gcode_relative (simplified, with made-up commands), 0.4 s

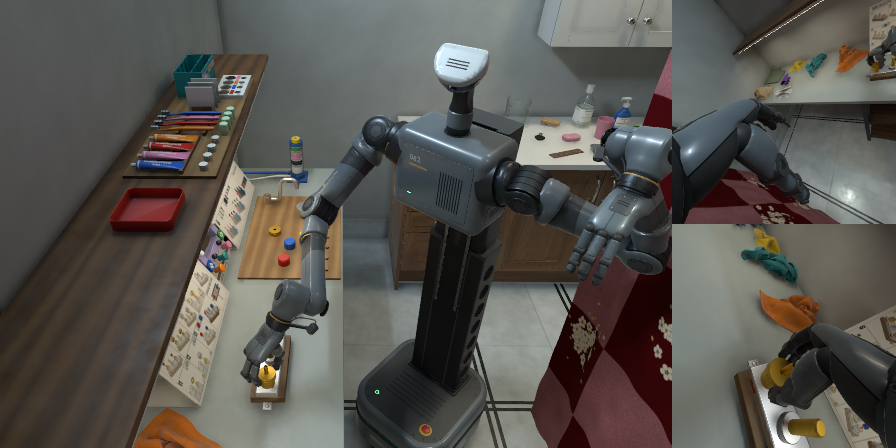R 670 -90 86, 0 0 -100, 100 -8 0, 46, tips 17 16 123, 26 78 124, 6 79 125, -13 42 56. L 265 440 545, 0 0 -100, -100 0 0, 96, tips 17 13 122, 29 -106 123, 6 -107 125, -18 -107 121. Base. Camera 1124 594 1158, -58 -56 -60, -69 72 0

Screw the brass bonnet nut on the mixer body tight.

T1 G91 G1 X-0.9 Y-1.1 Z-0.6 A0.1 B0.1 C41.6 S47.1
T1 M100 (thumb) -0.1 -0.9 0.1
T1 M100 (ring) 0.1 -0.9 5.2
